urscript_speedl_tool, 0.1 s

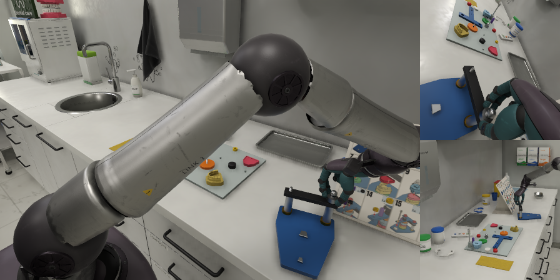R 316 442 504, 0 100 0, -37 1 93, 22, tips 16 27 124, 24 64 125, 6 65 125, -10 40 66, -21 39 60. Base. Camera 549, 0 48 88, 100 1 0

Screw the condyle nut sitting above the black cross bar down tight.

speedl(in_tool([0.000, 0.000, 0.000, -0.02, 0.00, 1.53]), a=5)
rq_move(240)
set_thumb([-0.008, -0.020, 0.008])
set_index([0.000, 0.000, 0.000])
set_middle([0.000, 0.000, 0.000])
set_ring([0.000, 0.000, 0.000])
set_little([0.000, 0.000, 0.000])
set_base([0.000, 0.000, 0.00])
